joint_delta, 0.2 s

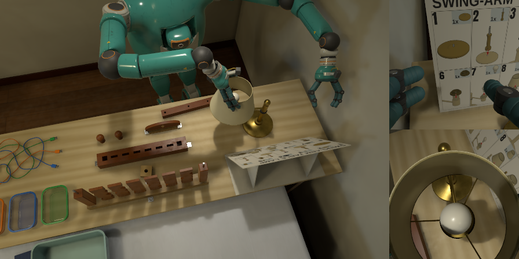R joints 110 47 -74 92 101 -61 101, 526 51 316, 26 50 -83, 87 -50 -3, 123, tips 0 -71 146, 12 67 148, -12 72 147. L joints 77 70 -53 67 -80 46 -107, 715 361 270, 71 -34 -61, -43 -90 0, 60, tips 0 39 145, 12 -38 147, -12 -38 147. Torso joints 472. Base. Camera 983 -357 1217, -38 20 -90, 45 89 0

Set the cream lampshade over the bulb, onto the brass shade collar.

R502502490517477509529485t500505501i500494502m500495502 Lt500500500i500500500m500500500 B500500500
